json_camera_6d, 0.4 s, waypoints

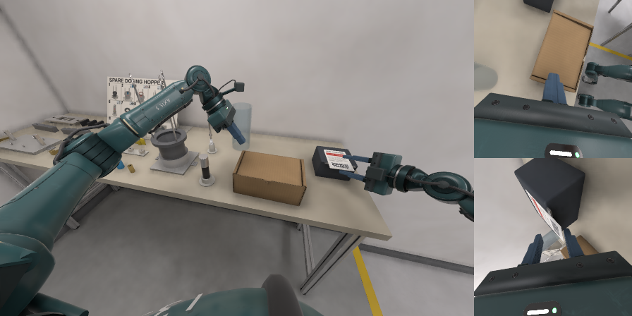R 361 23 523, -44 -20 88, -12 98 17, 42. L 13 -59 509, 57 70 42, -14 59 -79, 0. Base. Head 13 37. Camera 427, 0 -80 -60
{"right": {"position": [0.361, 0.023, 0.523], "rotation": [0.891, 0.027, 0.454, -0.115, 0.979, 0.168], "gripper": 0.042}, "left": {"position": [0.013, -0.059, 0.509], "rotation": [0.808, -0.392, -0.441, -0.144, 0.594, -0.792], "gripper": 0.000}, "base": [0.000, 0.000, 0.000], "head": [0.219, 0.649]}

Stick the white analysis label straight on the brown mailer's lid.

{"right": {"position": [0.361, 0.023, 0.523], "rotation": [0.891, 0.027, 0.454, -0.115, 0.979, 0.168], "gripper": 0.000}, "left": {"position": [0.013, -0.059, 0.509], "rotation": [0.808, -0.392, -0.440, -0.144, 0.594, -0.792], "gripper": 0.000}, "base": [0.000, 0.000, 0.000], "head": [0.217, 0.649]}
